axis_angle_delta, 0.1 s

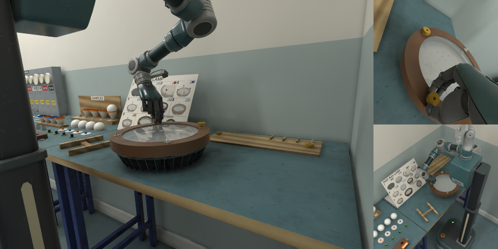R 373 5 103, 0 1 -100, -46 -89 -1, 20, tips 15 30 125, 24 64 126, 6 66 126, -10 40 66, -22 39 59. Base. Camera -248 -545 249, 82 54 -21, 54 -84 -5

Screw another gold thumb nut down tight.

position: 0.0 -0.1 -0.1; rotation: 0.00 0.00 -1.00 27.3; gripper: 0.4; thumb: 0.2 0.7 -0.3; index: -0.1 -0.3 -0.2; middle: 0.0 -0.7 -0.2; ring: 0.0 0.0 -0.2; little: 0.1 0.0 -0.1
base: 0.0 0.0 0.0
